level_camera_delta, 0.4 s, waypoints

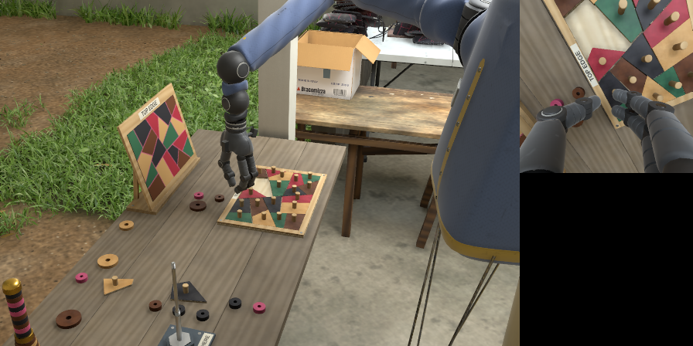R -70 882 1554, -1 100 1, 70 1 -72, 18, tips 0 -21 177, 15 20 178, -15 20 178. Base. Camera 966, 0 48 88, 100 0 0

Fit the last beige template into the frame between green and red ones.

R417499376500459499501t500500500i500500500m500500500 B500500500
